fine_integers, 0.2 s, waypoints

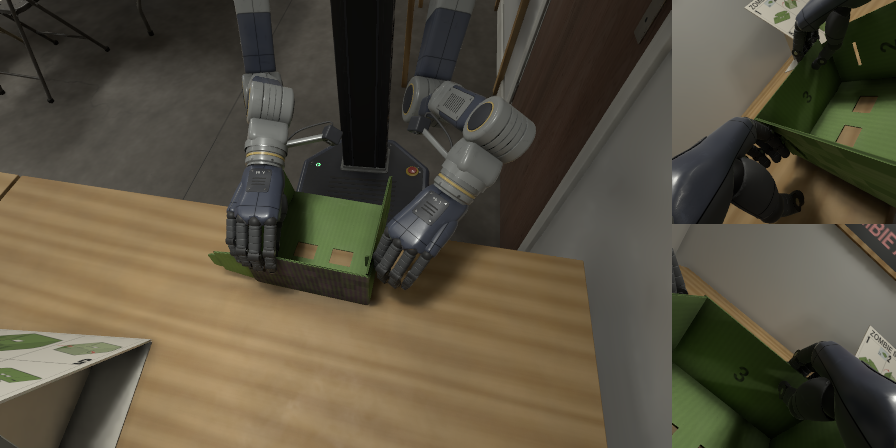R 655 -51 79, 49 3 -87, 87 6 49, 0, tips 17 59 117, 20 73 124, 4 67 125, -13 67 121, -28 71 109. L 629 140 59, 18 -16 -97, -75 62 -24, 43, tips 15 -17 124, 20 -75 125, 4 -77 125, -12 -77 122, -27 -78 109. Base. Camera 921 129 601, -54 -15 -83, -16 99 -7
65466,-5054,7880,18753,20065,5205,0,1696,5900,11747,2038,7335,12380,357,6736,12520,-1282,6676,12149,-2842,7129,10949,62871,13959,5880,-12902,27331,-3358,4328,1547,-1748,12448,1961,-7499,12527,438,-7653,12527,-1242,-7665,12174,-2729,-7845,10897,0,0,0

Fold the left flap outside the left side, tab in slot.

65726,-5124,6107,18892,20138,4959,0,1923,7272,10914,2030,5918,12136,418,5745,12176,-1163,6419,12050,-2740,6807,10937,62729,13224,5697,-12769,27420,-3262,4368,1537,-1762,12448,2157,-7637,12542,378,-7639,12540,-1239,-7679,12174,-2721,-7852,10894,-12,2,-4
